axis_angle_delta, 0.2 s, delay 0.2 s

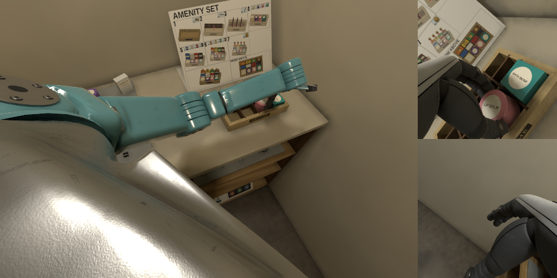R 138 -321 682, 0 0 -100, 88 -48 0, 96, tips 15 -12 123, 21 106 124, 4 106 125. L 604 200 917, 0 1 -100, -67 -74 0, 46, tips 14 -13 124, 24 -74 125, 7 -75 125. Base. Head 40 58. Camera 98 44 1419, 40 34 -85, 65 -76 0

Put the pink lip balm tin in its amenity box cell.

right thumb: 0.0 0.0 0.0
left position: 0.0 0.0 -0.9; gripper: 3.2; thumb: 0.1 -2.0 -0.3; index: -0.1 1.0 -0.2; middle: 0.0 1.0 -0.3
base: 0.0 0.0 0.0
head: -0.1 0.0
